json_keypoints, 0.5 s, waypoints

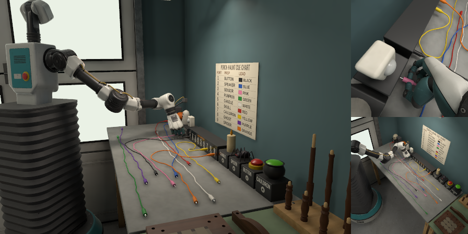R 371 -676 13, 43 1 -90, -71 -62 -34, 0, tips 19 35 106, 22 56 108, 6 45 63, -10 43 56, -22 42 50. Base. Camera -1053 -1220 419, 91 37 -19, 37 -93 -2
{"arm": {"points": [319.2, -676.9, 121.4, 377.8, -670.1, 16.4, 363.7, -682.5, 9.6], "thumb": [18.7, 35.4, 105.9], "index": [21.6, 56.0, 108.5], "middle": [6.4, 44.6, 62.9], "ring": [-10.0, 42.9, 55.6], "little": [-22.1, 42.2, 50.4]}, "base": [0.0, 0.0, 0.000]}

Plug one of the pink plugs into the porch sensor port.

{"arm": {"points": [322.3, -680.9, 122.8, 380.9, -674.0, 17.9, 366.8, -686.4, 11.1], "thumb": [19.9, 45.3, 101.0], "index": [20.5, 45.6, 101.9], "middle": [6.4, 44.1, 63.3], "ring": [-10.1, 43.1, 55.5], "little": [-21.7, 42.3, 50.3]}, "base": [-0.1, 0.1, 0.001]}
